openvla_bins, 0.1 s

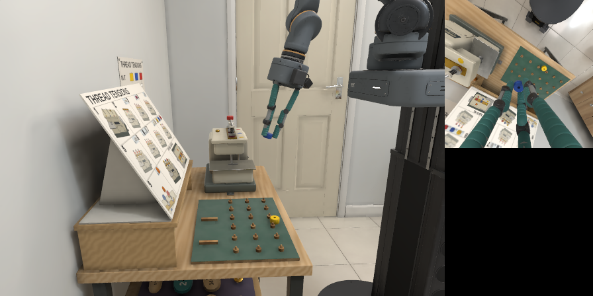R 134 -48 825, -26 93 25, 94 31 -16, 24. Base. Camera 413, -2 -96 -26

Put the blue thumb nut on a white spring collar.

127 123 133 129 123 124 30 128 128 128
